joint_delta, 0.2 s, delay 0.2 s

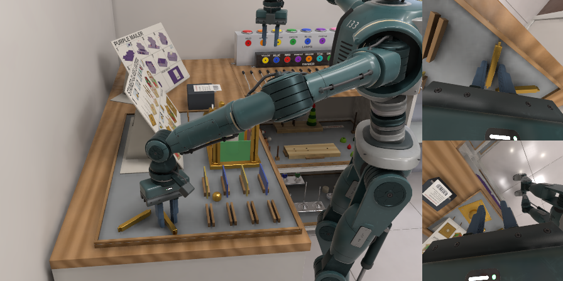R joints 122 71 -108 115 -75 97 -46, 382 -326 285, 0 0 -100, -100 1 0, 32. L joints 88 52 -121 59 -73 61 -43, 519 469 26, 0 0 -100, 72 69 0, 24. Torso joints 488. Base. Camera 206 1215 665, 23 -86 -46, -97 -25 -1

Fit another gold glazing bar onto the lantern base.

L500500501501499499496476 B500500500
